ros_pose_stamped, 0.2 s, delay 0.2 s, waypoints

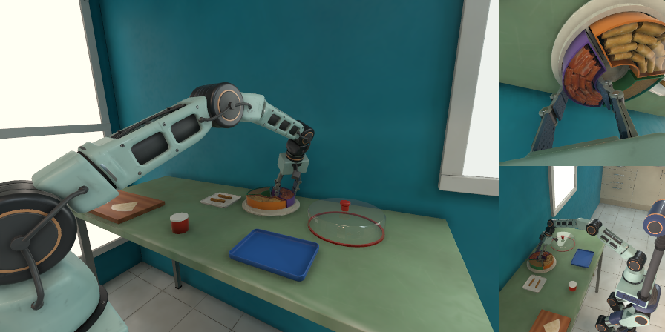R 780 70 50, 29 39 -88, -80 60 0, 60. Base. Camera 21 -404 359, 73 64 -22, 65 -76 -5
pose: {position: {x: 0.7797, y: 0.0702, z: 0.0504}, orientation: {x: -0.433, y: 0.866, z: 0.114, w: 0.222}}
gripper: {position: 0.0600}
base: {forward: 0.0000, left: 0.0000, turn_left: 0.000}

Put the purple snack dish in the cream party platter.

pose: {position: {x: 0.7798, y: 0.0702, z: 0.0502}, orientation: {x: -0.433, y: 0.866, z: 0.114, w: 0.222}}
gripper: {position: 0.0742}
base: {forward: 0.0000, left: -0.0002, turn_left: 0.000}
